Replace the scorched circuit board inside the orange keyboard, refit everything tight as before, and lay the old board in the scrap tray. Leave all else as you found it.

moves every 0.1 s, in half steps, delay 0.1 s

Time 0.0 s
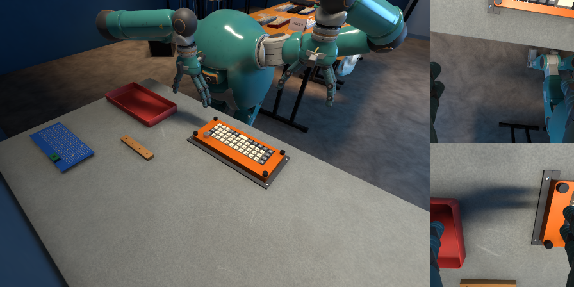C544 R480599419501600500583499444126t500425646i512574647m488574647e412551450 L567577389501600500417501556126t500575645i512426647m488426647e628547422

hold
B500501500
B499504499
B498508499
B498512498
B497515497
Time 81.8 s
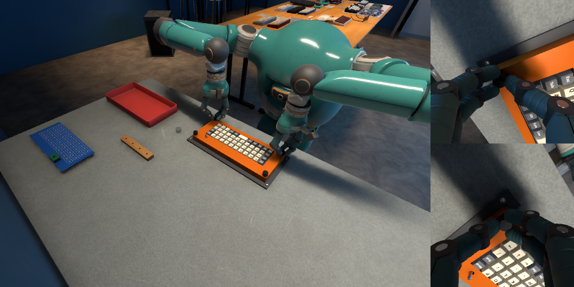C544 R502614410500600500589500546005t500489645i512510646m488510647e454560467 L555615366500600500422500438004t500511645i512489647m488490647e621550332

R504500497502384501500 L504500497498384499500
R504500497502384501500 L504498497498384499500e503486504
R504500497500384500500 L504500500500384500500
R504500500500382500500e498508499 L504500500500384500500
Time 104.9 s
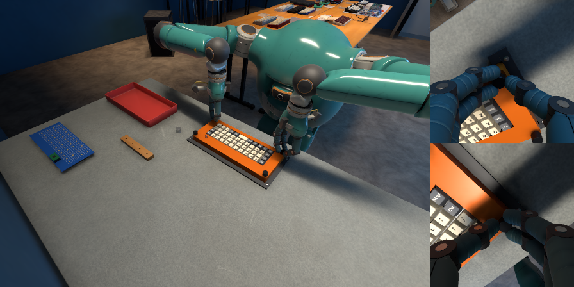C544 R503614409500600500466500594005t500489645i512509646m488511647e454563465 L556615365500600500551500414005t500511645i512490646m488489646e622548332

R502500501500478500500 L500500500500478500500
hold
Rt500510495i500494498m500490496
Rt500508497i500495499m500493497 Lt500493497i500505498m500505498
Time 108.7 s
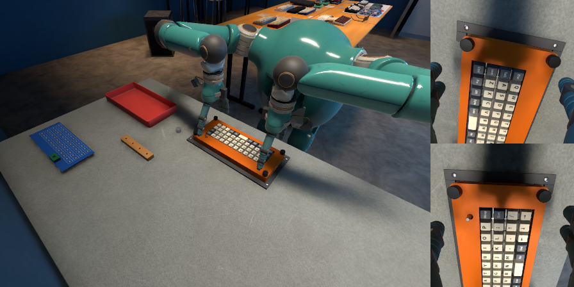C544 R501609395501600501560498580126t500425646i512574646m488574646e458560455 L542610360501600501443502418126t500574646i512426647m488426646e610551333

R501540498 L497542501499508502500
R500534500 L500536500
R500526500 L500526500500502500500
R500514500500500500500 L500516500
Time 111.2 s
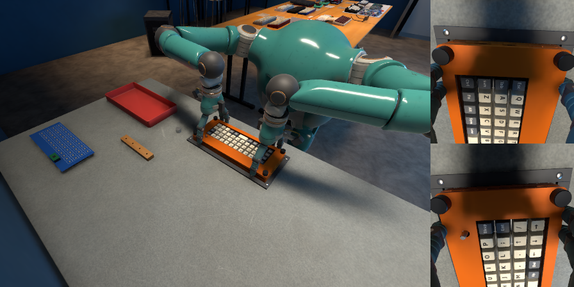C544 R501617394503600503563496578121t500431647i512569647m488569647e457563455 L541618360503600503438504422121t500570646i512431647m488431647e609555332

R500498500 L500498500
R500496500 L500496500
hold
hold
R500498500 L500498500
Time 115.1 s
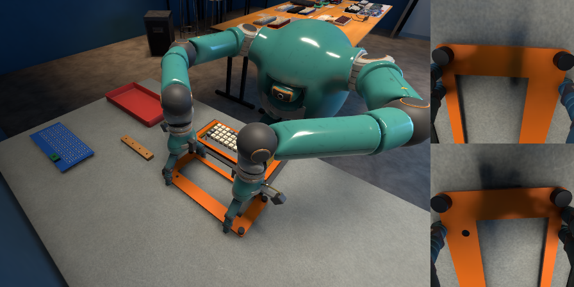C544 R481622355501600500563499578122t500430646i512569647m488569647e474567429 L522623320501600501437501422121t500569646i512431647m488431647e594562335

Rt500499500i500501500m500501500 Lt500501500i500499500m500499500
R503502499t500498500i500502500m500502500 Lt500502500i500498500m500498500
Rt500498500i500503500m500503500 Lt500503500i500498500m500498500
R500502500502500501500t500498500 Lt500503500
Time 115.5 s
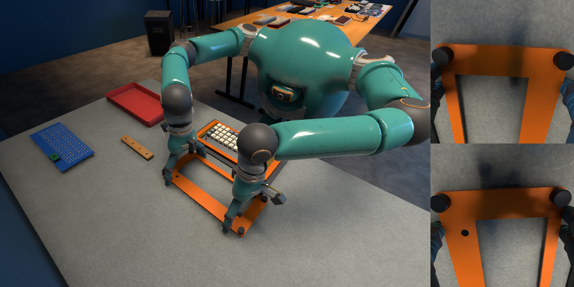C544 R481622355501600501563499578126t500427646i512571647m488571647e474567429 L522623320501600501437501422126t500572645i512428646m488428647e594562335

hold
Lt500502500
hold
R500496500t500499500 L500494500t500501500
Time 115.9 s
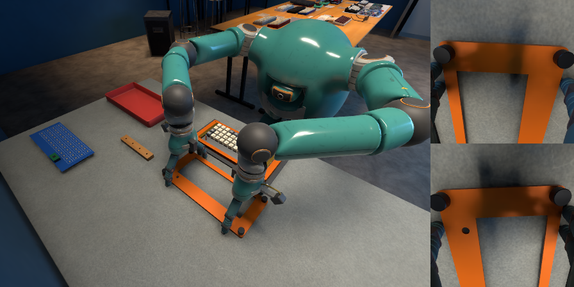C544 R481622355501600501563499578126t500426646i512573647m488573647e474567429 L522623320501600501437501422126t500575645i512427646m488427647e594562335

R500486500 L500484500
R498470499498504499500 L501470498t500501500
R499458502498508499500m500501500 L501458503i500499500m500499500
R496452521498522499500i500501500 L501454525t500499500
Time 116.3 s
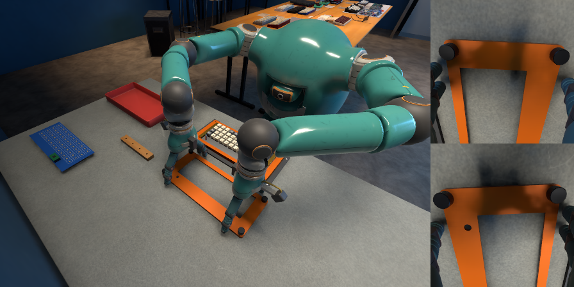C544 R481617355501600500564499577126t500425646i512573647m488573647e474564429 L522618320501600501437501422126t500576645i512427646m488427647e594559335

R490454545500540500500 L501458550t500499500m500499500
R485464569500554500500 L501474577501500498500
R481478585498564499500 L500488595
R479486593499570497500e446486587 L500494599
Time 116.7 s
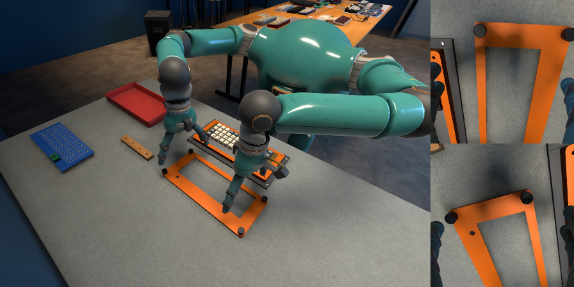C544 R479609364501600500582499557126t500425646i512574647m488574647e468561437 L522611331501600501437502422126t500575645i512426646m488426647e595556335

R481486594501572498500e457482588 L502494600501500498500e492482507
R482484592501570498500e464486587 L502494600
R481484594501570498500e470486588 L500494599
R479484593501570498500e476482594 L499496601
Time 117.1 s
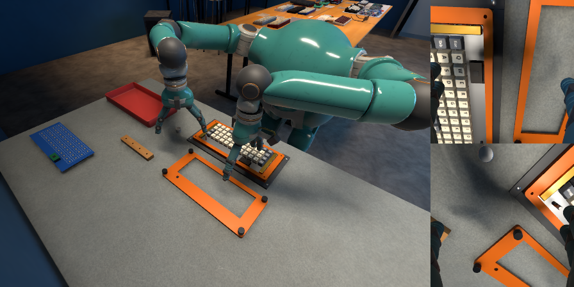C544 R475605387501600498600499500126t500425646i512574647m488574647e456557463 L522609355501600501437502422126t500575645i512426646m488426647e592552337

R480486591501568498500 L500494599
R484488579502560496500 L502496584
R487490561502548496500 L502496566
R491494534503528499500 L500498538
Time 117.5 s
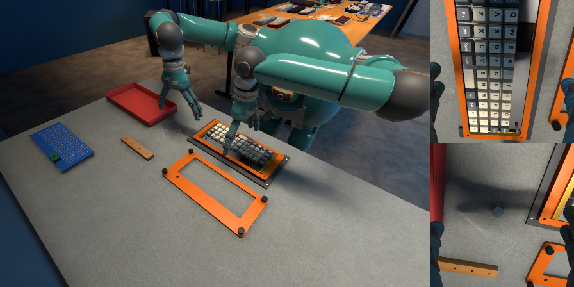C544 R471602405502600498589497454126t500425646i512574647m488574647e453554480 L522608375501600501437502422126t500575645i512426646m488426647e586549341

L500500513
R500500500
hold
Lt500496500i500504500m500503500
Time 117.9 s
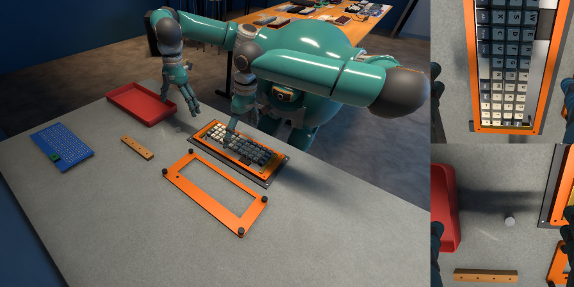C544 R470602408502600499585497447126t500425646i512574647m488574647e453554482 L522608379501600502437502422126t500575645i512426646m488426647e586549341

L499502497t500488500i500512500m500512500
L499504497t500488500i500512500
L499508497t500489500i500511500m500511500
L498510499t500493500i500511500m500511500
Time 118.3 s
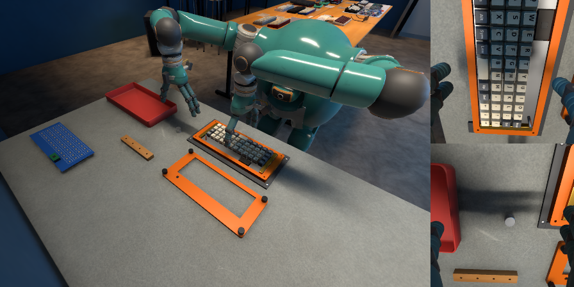C544 R470602408502600499585497447126t500425646i512574647m488574647e453554482 L522609378501600502437502422107t500563646i512439647m488438647e586550341

L500514500t500494500i500512500m500511500
L500516500t500495500i500511500m500511500
L500518500t500494500i500504500m500504500
L500518500t500493500i500503500m500504500
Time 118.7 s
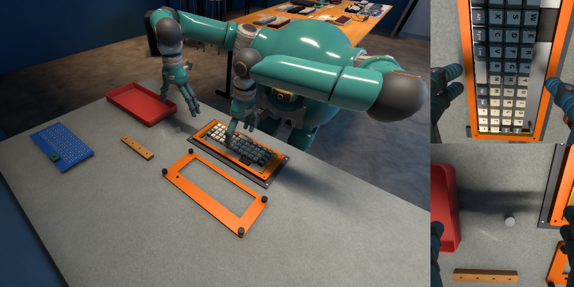C544 R470602408502600499585497447126t500425646i512574647m488574647e453554482 L522612378501600502437502422088t500556646i512451647m488450647e585552341

L500520500t500497500i500502500m500501500
L500520500t500489501i500513500m500512500
L500518500t500497500i500501500m500502500
L500514500t500495500i500503500m500503500
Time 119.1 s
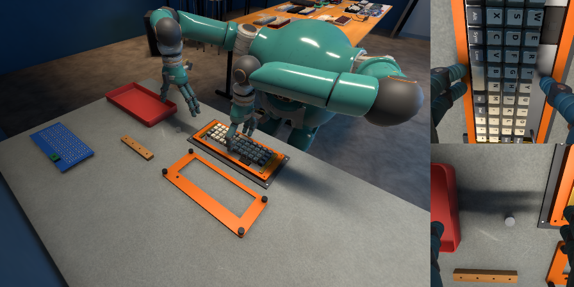C544 R470602408502600499585497447126t500425646i512574647m488574647e453554481 L522617378501600502437502422073t500547646i512458647m488456647e585554340

L500512500t500501499i500495500m500496500
L500510500
hold
Lt500501500
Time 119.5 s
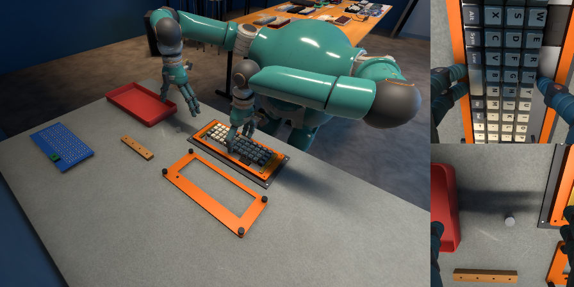C544 R470602408502600499585497447126t500425646i512574647m488574647e453554481 L522618378501600502437503422077t500548646i512453647m488454647e585555340

Lm500498500
hold
Lm500497500
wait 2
Lm500497500
hold
Li500499500m500498500
Lm500499499
Lm500500499
Lm500501500
Rt500503500i500497500m500497500 Lt500497500i500503500m500504500
Rt500512500i500488500m500488500 Lt500489500i500511500m500512501
R500502500 L500500500i500512500m500512500
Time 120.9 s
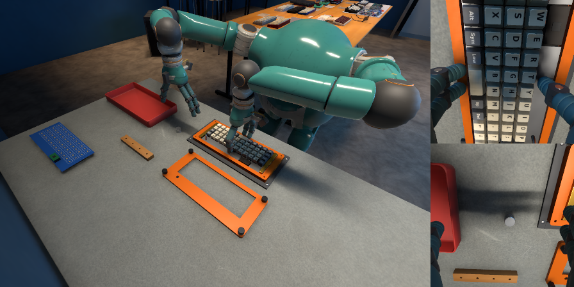C544 R470602408502600499585497447126t500426646i512573647m488573647e453554482 L522618378502600502437503422079t500548646i512453647m488452646e585555340

Rt500510499i500490499m500489499 Lt500491500i500512500m500512500
R500502500t500507499i500490499m500490499 L500500500t500498500i500503500m500503500
R500502500t500506500i500489500m500489500 Lt500486498i500511499m500511499
R500504500t500506500i500488500m500488500 Lt500475495i500519497m500518497
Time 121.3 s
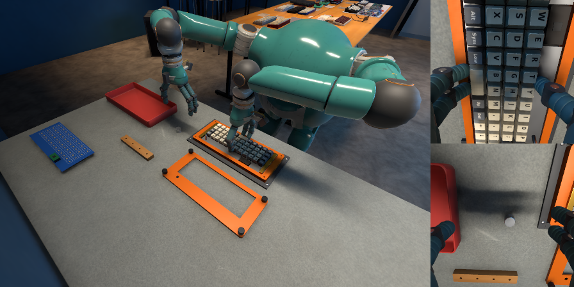C544 R470602408502600499585497447100t500440645i512557647m488557646e453554482 L522618379501600502437503422069t500544646i512458647m488458647e585555340

Rt500506500i500488499m500487498 Lt500471493i500522496m500521496
R500502500t500507500i500488495m500488494 Lt500471493i500524496m500524496
R500502500t500508500i500488490m500487489 L500498500t500471493
Rt500509500i500487485m500487486 L500494500i500524496
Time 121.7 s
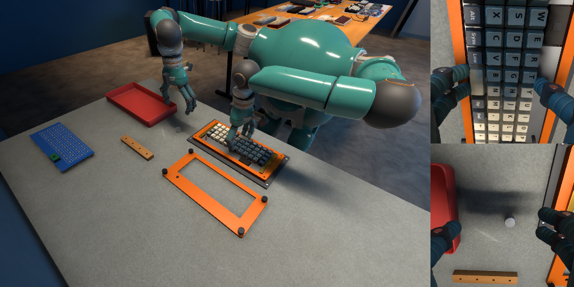C544 R470603408502600499585497447078t500447646i512542644m488541643e453554482 L522618378501600502437503422066t500542645i512458647m488459647e585555340

R500502500t500509496i500490488m500494491 L500486500
R500502500t500509492i500497493m500497494 L500478500
R500504500t500509489i500498498m500498498 L500468500
Rt500512488m500501500 L500456500
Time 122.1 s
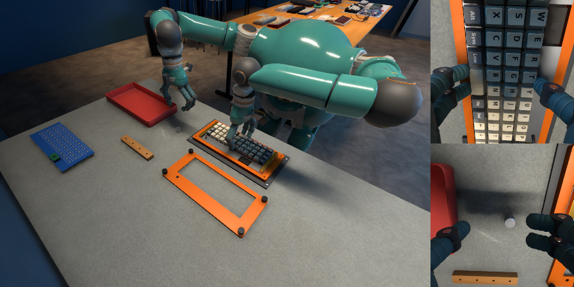C544 R470603408502600499585497447056t500459641i512531631m488532631e453555482 L522615378502600502437503422066t500542645i512458647m488459647e585553340

R500502500t500510497i500495499m500498499 L508446493
R503502499t500497503i500499500m500499500 L520446483
R515502488t500498500 L538458470
R533502475t500501495 L556476457
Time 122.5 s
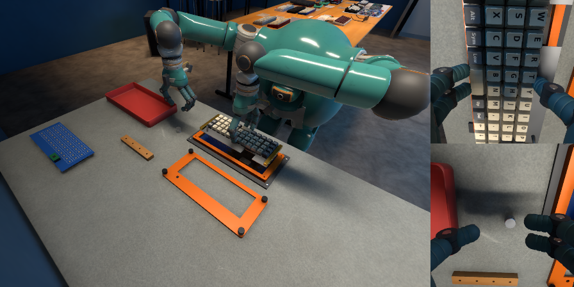C544 R471604408502600499585497447047t500466636i512529630m488530631e453555480 L525605376501600502437502422066t500542645i512458647m488459647e591548339

R554500456t500505496i500498499m500496499 L565488448e575494476
R572502443t500510495i500493497m500492497e514496426 L565490448e578492480
R581502436t500499499i500500499m500500499e519494415 L567488449
R581500436t500499498i500503501m500503501e523498417 L567488449
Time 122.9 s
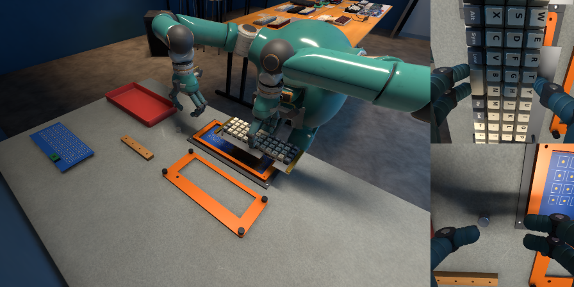C544 R484604397502600499585498447037t500472630i512526629m488526629e456555465 L539602365501600502437502422066t500542645i512458647m488459647e608547334

R581502436e529502414 L565488448
R581502436497500501500e536496417 L564488450
R581504436m500501500 L564488450
R581504436 L565490448
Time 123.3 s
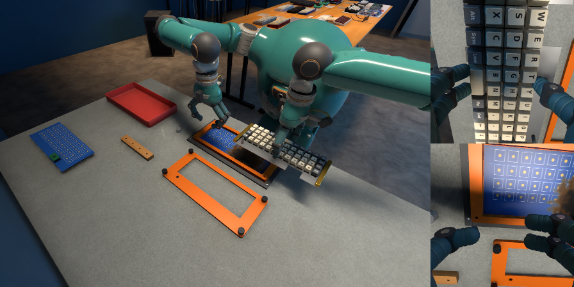C544 R501605383502600499585498447044t500469629i512530630m488530631e464554446 L554600353501600502437502422066t500542645i512458647m488459647e626548332

R581500434 L566488446
R582502437 L565488448
R575510442e558500436 L565488448
R568518447e555504445 L564488450
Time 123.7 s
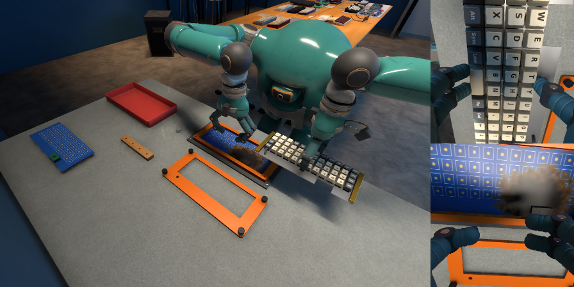C544 R519606369502600499585498447044t500469629i512530631m488530631e476555428 L568598341501600502437502422066t500542645i512458647m488459647e643549335

R543536466e534516464 L557490455
R519556485e514526482 L550490460
R505548496 L534490470500500500500
R502534501 L520496483
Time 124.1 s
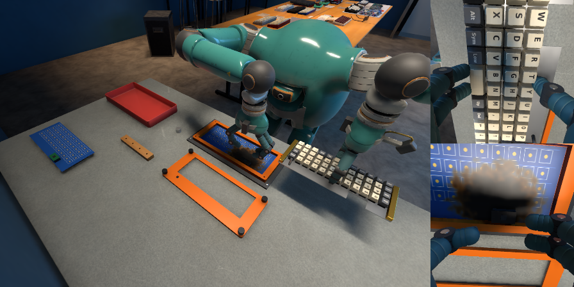C544 R527615362502600499585498447044t500469629i512530631m488530631e481559423 L580596332502600502437502422066t500542645i512458647m488459647e653549338

R499516502 L510496494
hold
hold
R500500500
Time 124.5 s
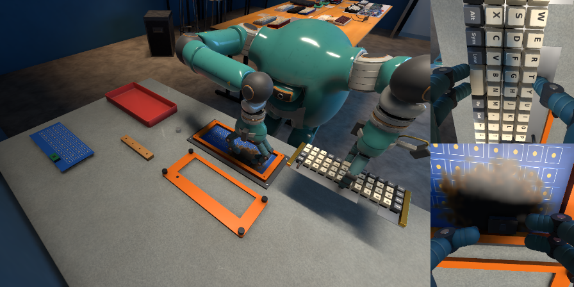C544 R527618362502600499585497447044t500469629i512530631m488530631e481560423 L582596330502600502437503422066t500542645i512458647m488459647e654549339

R500502500 L500498500
R502516501
R502532501
R502530501
R499518502
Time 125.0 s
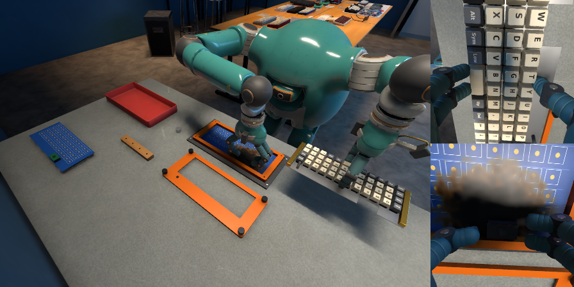C544 R528622362502600499585497447044t500469629i512530631m488530631e481563423 L582596330502600502437503422066t500542645i512458647m488459647e654549339

hold
R500502500
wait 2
Rt500504500i500497500m500497500
Rt500506500i500495500m500495500
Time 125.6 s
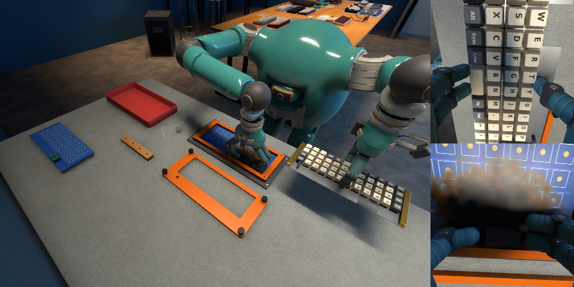C544 R528624362502600499585497447044t500469629i512530630m488530631e481564423 L582596330502600502437503422066t500542645i512458647m488459647e654549339

R502502501
Ri500495500m500495500
R500504500i500495500m500495500
Rt500502500i500495500m500495500
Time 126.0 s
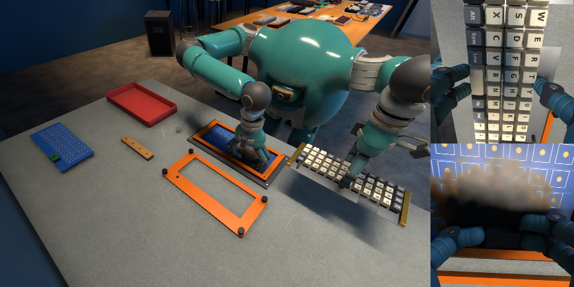C544 R528624362502600499585497447034t500474629i512525630m488525630e481564423 L582596330502600502437503422066t500542645i512458647m488459647e654549339

Ri500495500m500500501
Rt500498500i500495500m500501500
R499502502i500495500
Rt500498501i500495500
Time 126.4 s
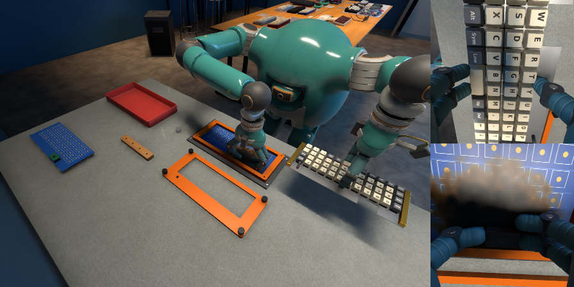C544 R528624362502600498585497447029t500475629i512519630m488523630e481564423 L582596330502600502437503422066t500542645i512458647m488459647e654549339

Ri500496500
R500504500t500499501i500496501
Ri500496501
Ri500495501
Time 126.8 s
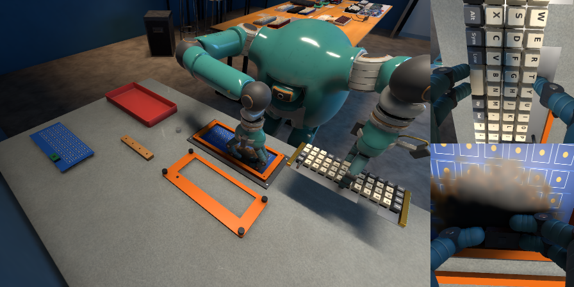C544 R528624362502600499585497447028t500474629i512514630m488524630e481564423 L582596330502600502437503422066t500542645i512458647m488459647e654549339

Ri500495500
R499502502i500495500
Ri500495500
Ri500495500
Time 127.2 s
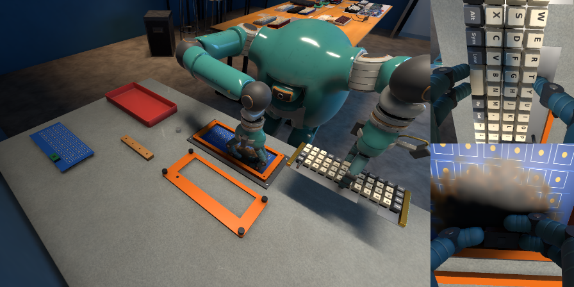C544 R528624362502600499585498447026t500474629i512508630m488524630e481564423 L582596330502600502437503422066t500542645i512458647m488459647e654549339

R500504500t500506499i500499499m500498499
Rt500513496i500494496m500491497
R500502500t500520492i500490493m500485494
R500502500t500519491i500488492m500484493
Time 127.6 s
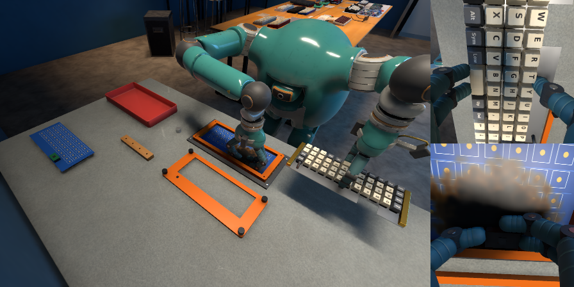C544 R528624362502600499585498447019t500478628i512504628m488523630e481564423 L582596330502600502437503422066t500542645i512458647m488459647e654549339

Rt500518491i500491495m500482493
Rt500518491i500495498m500480492
R503502499
R500504500500498500500i500499501
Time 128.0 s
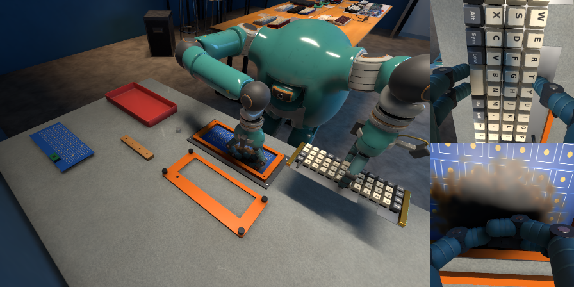C544 R527624363502600499585498447012t500481629i512493622m488524630e480564423 L582596330502600502437503422066t500542645i512458647m488459647e654549339

hold
R500502500500498500500
hold
R499504502501496498500
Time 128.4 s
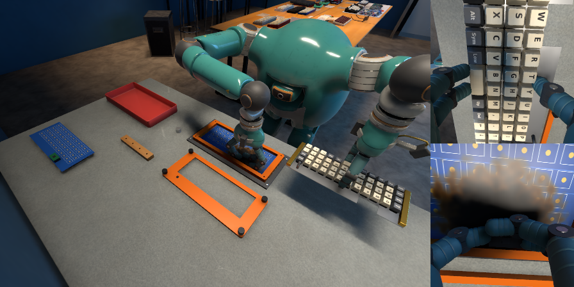C544 R527624363502600498586498448011t500481629i512493623m488525631e480564423 L582596330502600502437503422066t500542645i512458647m488459647e654549339

hold
hold
R500486500
R500466500
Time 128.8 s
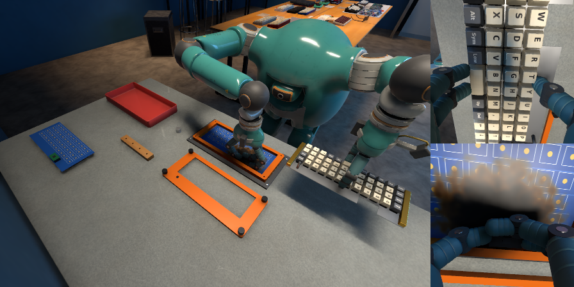C544 R527623363503600499586497450011t500482629i512493624m488525631e480564423 L582596330502600502437503422066t500542645i512458647m488459647e654549339

R500446500m500478490
R500438500t500519489i500496499m500475489
R500446500
R500466500
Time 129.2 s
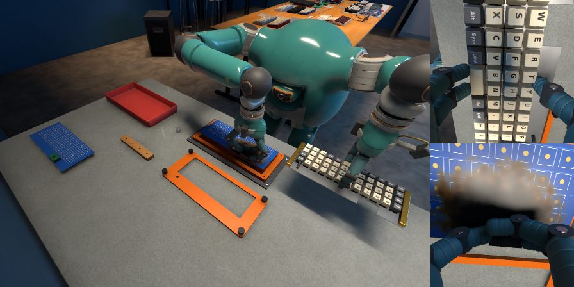C544 R527612363503600499586497450010t500482630i512493624m488526631e481558424 L582596330502600502437503422066t500542645i512458647m488459647e654549339

R500482500
hold
hold
hold
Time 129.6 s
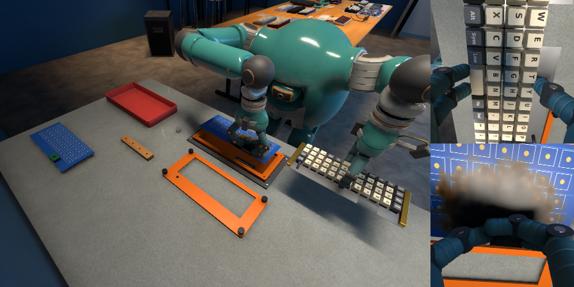C544 R527609363503600499586497450010t500483630i512492625m488526632e481557424 L582596330502600502437503422066t500542645i512458647m488459647e654549339

R482502513
R460502524
R438500538
R423500548502500501500e445496559 Le500502500
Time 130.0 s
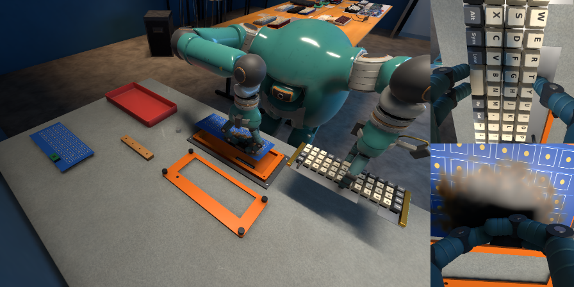C544 R519609368503600499586497450010t500483630i512492625m488526632e474558430 L582596330502600502437503422066t500542645i512458647m488459647e654549339

R418502554e445496566
R415502555e447500572
R413500554
R413500554502498501500
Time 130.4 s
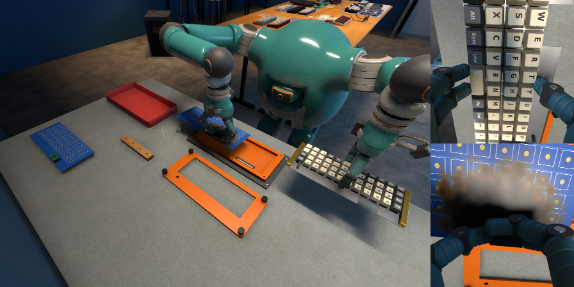C544 R500609380502600499587497450010t500483630i512492625m488526632e463558446 L582596330501600502437502422066t500542645i512458647m488459647e654549339

R415502555
R415502555
R416502553503500499500e474498577
R416500553e480494573
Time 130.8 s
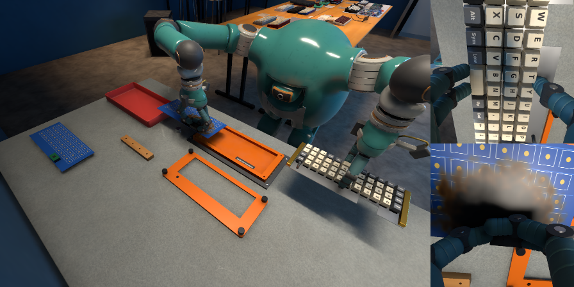C544 R481610392502600499587498451010t500483630i512492625m488526632e456558463 L582596330502600502437503422066t500542645i512458647m488459647e654549339

R416500553e485496569
R415502555
R413502554502498501500
R413502554
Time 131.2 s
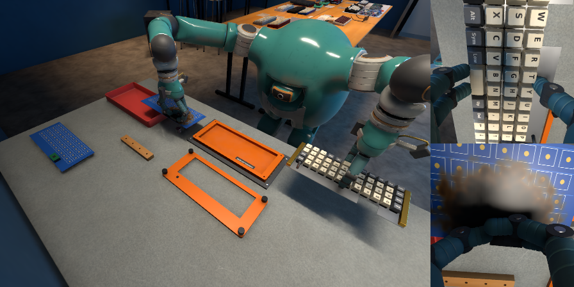C544 R462611404503600500587498451010t500483630i512492625m488526632e453558479 L582596330502600502437503422066t500542645i512458647m488459647e654549339

R416500553502500501500
R416500553
R416500553
R416502553502500501500e503496538
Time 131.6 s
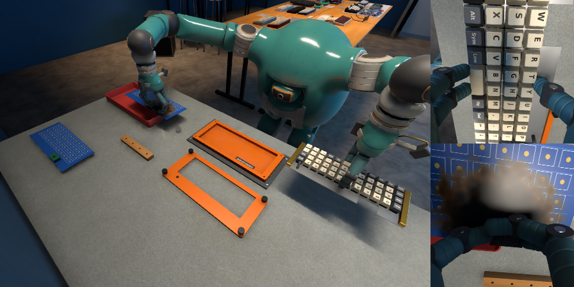C544 R444611416503600500587498451010t500483630i512492625m488526632e453558490 L582596330502600502437503422066t500542645i512458647m488459647e654549339

R425502549e503494529
R437500539e502498522
R454500528e503496513
R473500518e501500507
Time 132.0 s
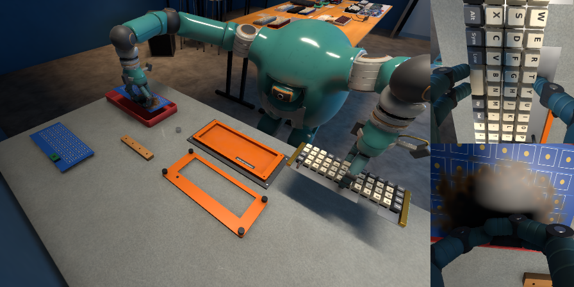C544 R430611425503600501587498451010t500483630i512492625m488526632e453557495 L582596330502600502437503422066t500542645i512458647m488459647e654549339

R489498508e501498503
Re500500500
hold
hold
